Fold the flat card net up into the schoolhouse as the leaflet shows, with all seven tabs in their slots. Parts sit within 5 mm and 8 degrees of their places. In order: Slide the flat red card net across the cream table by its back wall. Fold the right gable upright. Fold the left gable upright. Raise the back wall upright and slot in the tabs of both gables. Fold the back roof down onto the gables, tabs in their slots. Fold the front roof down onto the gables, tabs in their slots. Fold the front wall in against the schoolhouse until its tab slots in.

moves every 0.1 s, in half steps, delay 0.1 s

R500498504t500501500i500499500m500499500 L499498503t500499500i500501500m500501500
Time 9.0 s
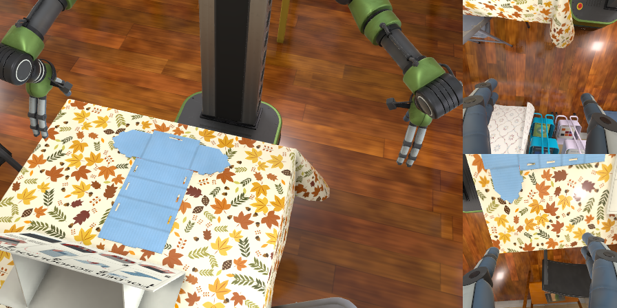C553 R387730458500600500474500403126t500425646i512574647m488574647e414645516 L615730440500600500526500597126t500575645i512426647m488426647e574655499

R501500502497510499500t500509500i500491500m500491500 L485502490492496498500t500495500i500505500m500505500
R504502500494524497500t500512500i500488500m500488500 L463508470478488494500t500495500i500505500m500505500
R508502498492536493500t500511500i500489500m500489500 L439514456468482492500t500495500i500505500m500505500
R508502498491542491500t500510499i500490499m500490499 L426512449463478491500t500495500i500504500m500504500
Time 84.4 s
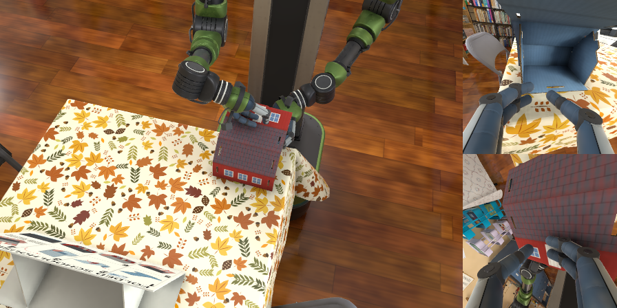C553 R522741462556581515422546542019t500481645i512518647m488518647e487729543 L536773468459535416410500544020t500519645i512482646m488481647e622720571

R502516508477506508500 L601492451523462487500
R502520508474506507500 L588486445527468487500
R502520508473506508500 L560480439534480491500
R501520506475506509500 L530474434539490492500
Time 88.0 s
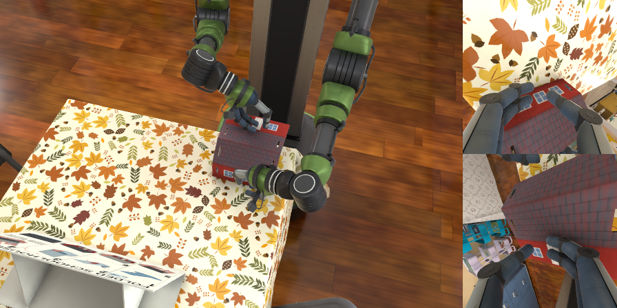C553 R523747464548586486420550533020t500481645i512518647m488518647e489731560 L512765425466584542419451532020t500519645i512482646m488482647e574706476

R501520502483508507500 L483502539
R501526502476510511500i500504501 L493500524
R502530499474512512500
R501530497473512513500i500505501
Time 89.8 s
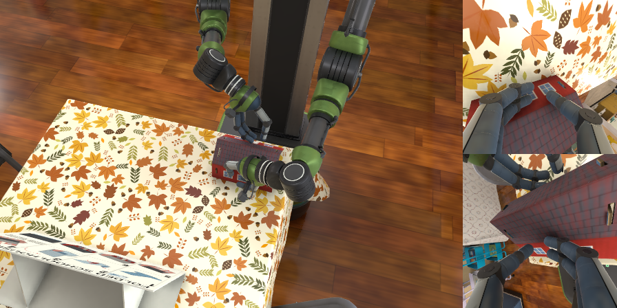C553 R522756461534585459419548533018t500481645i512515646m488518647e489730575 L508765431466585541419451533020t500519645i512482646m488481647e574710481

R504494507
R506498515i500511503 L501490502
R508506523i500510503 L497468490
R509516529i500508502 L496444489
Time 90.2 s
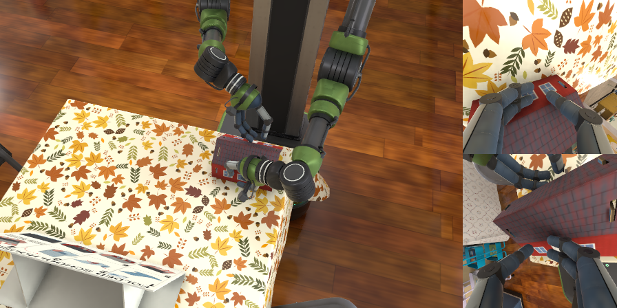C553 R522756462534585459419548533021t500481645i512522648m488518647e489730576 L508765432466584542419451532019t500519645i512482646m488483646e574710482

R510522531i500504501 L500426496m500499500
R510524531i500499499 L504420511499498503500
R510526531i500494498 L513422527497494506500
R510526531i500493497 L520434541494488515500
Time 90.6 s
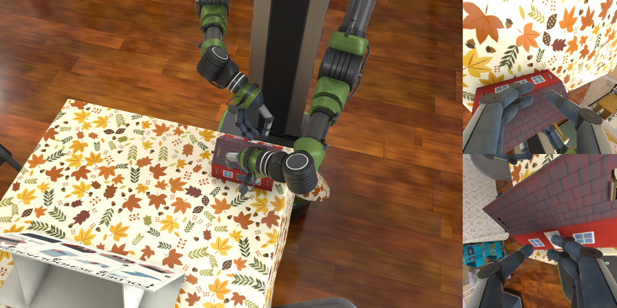C553 R524759467534585459419548532023t500481645i512525649m488518647e489730581 L508753431465584541419451532019t500519645i512482646m488483646e574711482

R510526531i500494498 L527448554491482521500
R510526531 L531462561489478529500
R509528529 L533470564488476532500
R507522526 L534478561488476532500
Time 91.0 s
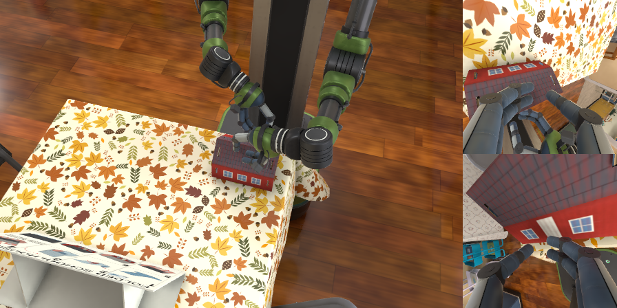C553 R525764472534585459419548532020t500481645i512519647m488518647e488728586 L512745439451581531422443527019t500519645i512482646m488482646e581720495

R504514516 L529490553489480526500
L521500539493486520500
L513504523495492512500
L504502511498496505500
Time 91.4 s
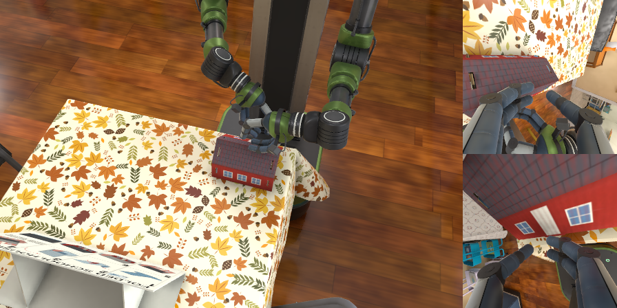C553 R526766474534585459419549532020t500481645i512519647m488518647e488728589 L516743447437575521428434522019t500519645i512482646m488482646e588727511

hold
hold
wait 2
L499506498
L496514497500498500500
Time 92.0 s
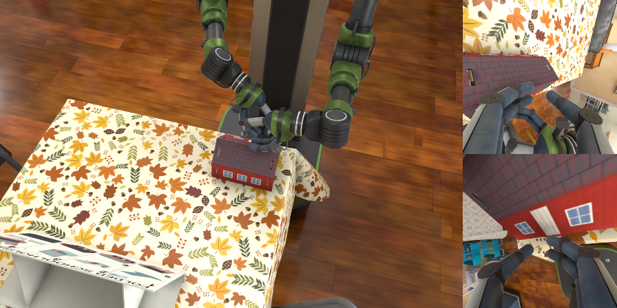C553 R526766474534585459419548532020t500481645i512519647m488518647e488728589 L516743447436574520429433522019t500519645i512482646m488482646e589728514

R497504499500498500500 L496516497
R494510494 L498514501
R492514490
R492518486 L501504502
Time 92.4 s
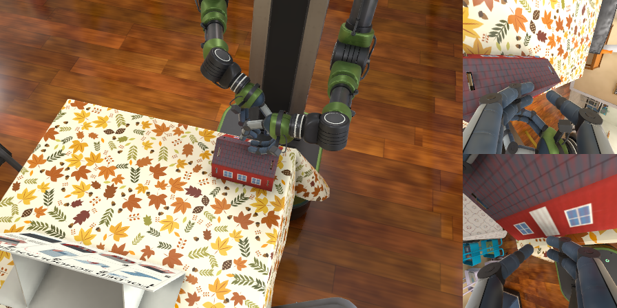C553 R526767474534585459419548532020t500481645i512519647m488518647e488728588 L515746447436574519429433521019t500519645i512482646m488482646e589728514

R493520483
R493520483 Li500499501
R494520481
R494520481
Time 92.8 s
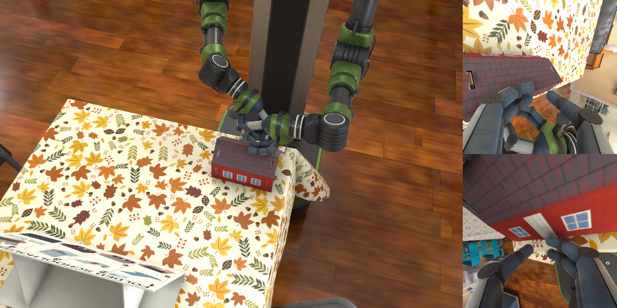C553 R524770471535585459419549532019t500481645i512517646m488518647e489729586 L516746447436574519429433521019t500519645i512483646m488482646e589728514

R495516478
R494510476i500504502
R494506476 L499502503i500498501
R494502476i500505502 L499504503
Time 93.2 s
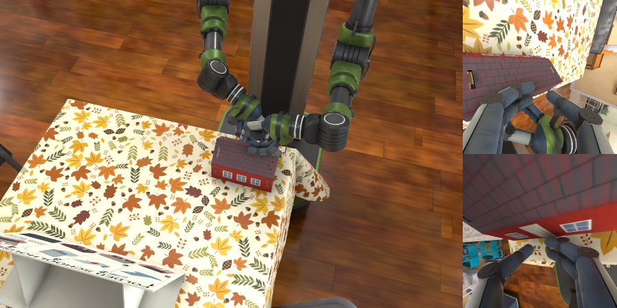C553 R523773468534585459418548532018t500481645i512515645m488518647e489729582 L516746447436574519429433521019t500519645i512483646m488482646e589728514

R495500478i500505502 Li500497501m500499501
R494498481i500505502
R495498487i500505502 Li500496501
Ri500505502
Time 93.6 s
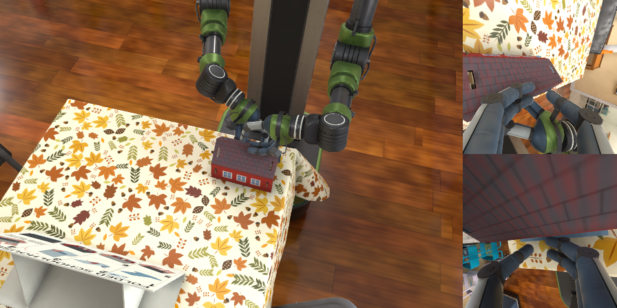C553 R523773464535585460419548532019t500481645i512517646m488518647e489730579 L516746447436574519429433521018t500519645i512484646m488483646e589728514

Ri500505502 Li500495501
hold
Ri500505501 Lm500497501
Li500494502
R500500496i500506501 L500504504
R498500492 L501506506
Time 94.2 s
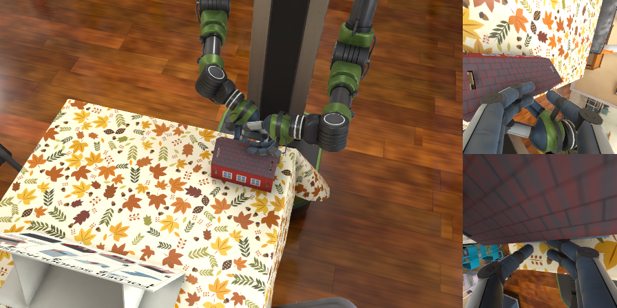C553 R522773464535585460419548532019t500481645i512517647m488518647e490730578 L516746447436574519429433521018t500519645i512484646m488483646e589728514

R498500492 L501508506i500493502m500497501
R496500493 Lm500496501
R497500495 L501510506
L501516506i500492502
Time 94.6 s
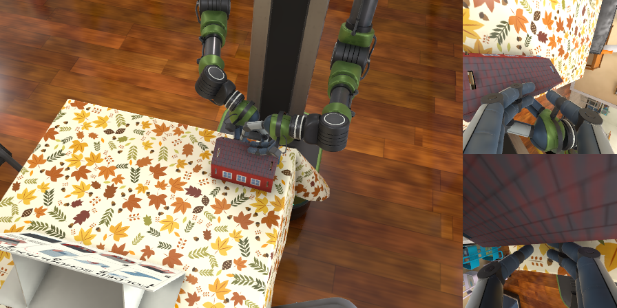C553 R522773463535585460419548532019t500481645i512518646m488518647e490730577 L516746447436574518429433522018t500519645i512484646m488483646e589728514

L501520506m500495501
L499524507i500490502
L499526507m500493502
Ri500505502 Li500488503m500492502
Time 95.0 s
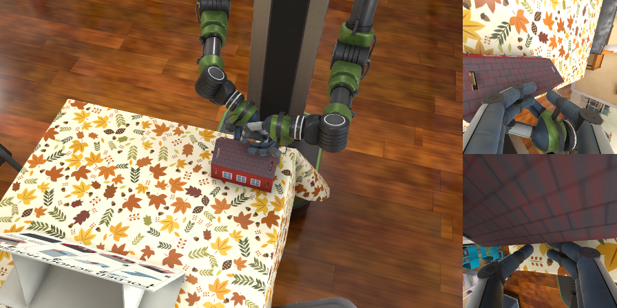C553 R522773463535585460419548532020t500481645i512518646m488518647e490730577 L516747446436575518429433522016t500519645i512486645m488486645e589728514

Li500486503m500491502
Li500485504m500489503
Li500484504
Ri500503501 Li500483504m500487503
R498498496 L497516506i500482504
R501494511 L495504507i500481504m500486503
R506486527498498501500i500502501 L492486507i500480505m500485504
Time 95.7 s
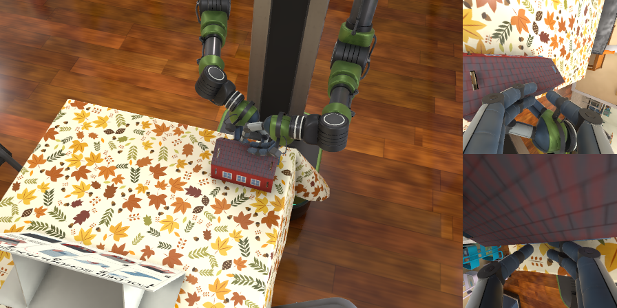C553 R522773463535585460419549532020t500481645i512519647m488518647e490730577 L516747447437575518428434522015t500519645i512487645m488486645e589728514

R504478545499498503500 L492472507i500480505
R501466556499496507500i500498499 L494458506501500502500m500488503
R483446560500494516500i500497499 L507448505496500500500m500494501
R464430559499492523500i500497499 L523438501491498496500i500503499m500503499
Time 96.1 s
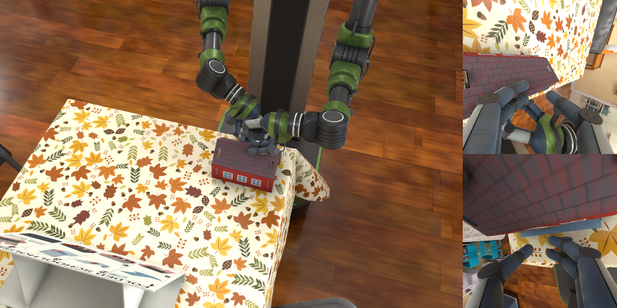C553 R522770468534585460418547531021t500481645i512521648m488518647e489729583 L515744447436575519428434521030t500519645i512470650m488473649e589728514

R445420553500492525500 L545440498484498493500i500512497m500509498
R431416545502490524500 L564444497479498491500i500514497m500509498
R420414533501490518500 L583456498473500492500m500507498
R410414522499490514500 L597468502470500496500i500505499
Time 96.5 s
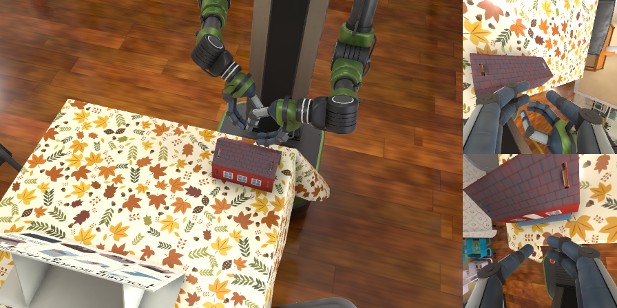C553 R515758477524589460411536527020t500481645i512519647m488518647e491728589 L521734447439578512426438525024t500519645i512477648m488478648e590728514

R405416514499490510500 L608480505468498499500
R401416511497490506500 L611486507466498500500
R400416509497490506500 L614490508467498502500
R405420509497492506500 L607492507467500502500
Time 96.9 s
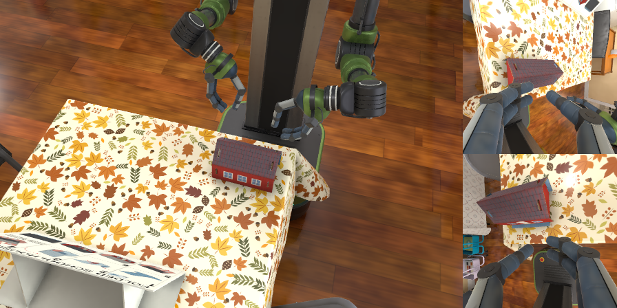C553 R500744480521589461407531521020t500481645i512519647m488518647e496729583 L538730446440580497425444535020t500519645i512482647m488482646e594730520

R430444506498494505500 L576494506478500501500
R461470503
hold
hold
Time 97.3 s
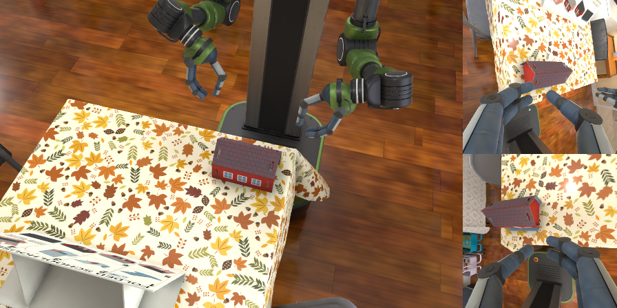C553 R487734481520589460406529517020t500481645i512519647m488518647e495730573 L552729447439578486425449543020t500519645i512482647m488482646e597731526

L501500502
hold
Rt500491500i500508500m500509500 Lt500509500i500492500m500492500
Rt500483500i500516500m500517500 Lt500517500i500483500m500483500
Rt500476500i500523500m500524500 Lt500524500i500476500m500476500
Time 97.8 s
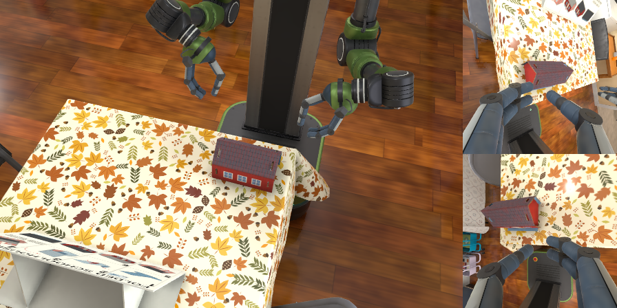C553 R487733481520589460406529517023t500480645i512520647m488519647e494731573 L552729447439578485425450543023t500520645i512481647m488481646e597731526

hold
hold
hold
hold
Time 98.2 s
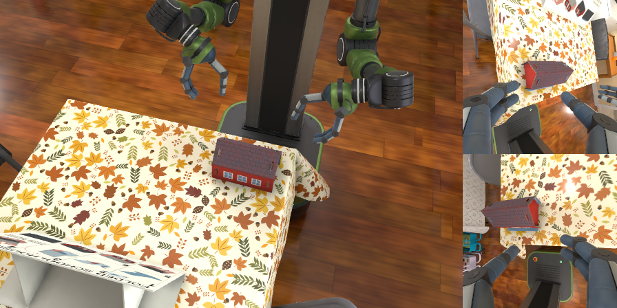C553 R487733481520589460406529517067t500457645i512541647m488541647e494731573 L552729447439578485425450543068t500543645i512458647m488458647e597731526

hold
hold
hold
hold
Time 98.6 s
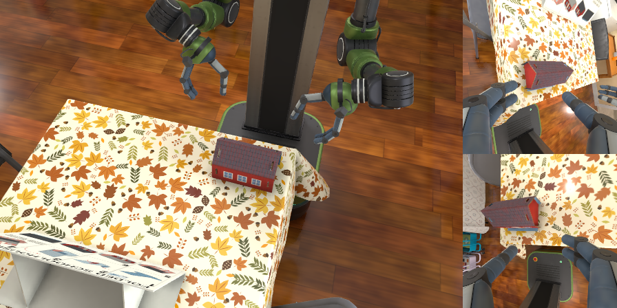C553 R487733481520589460406529517069t500456645i512542647m488543647e494731573 L552729447439578485425450543070t500544645i512457647m488457646e597731526

hold
hold
hold
hold
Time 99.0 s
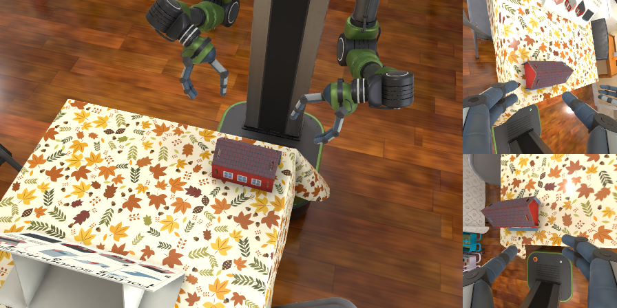C553 R487733481520589460406529517069t500456645i512542647m488543647e494731573 L552729447439578485425450543070t500544645i512457647m488457646e597731526

done
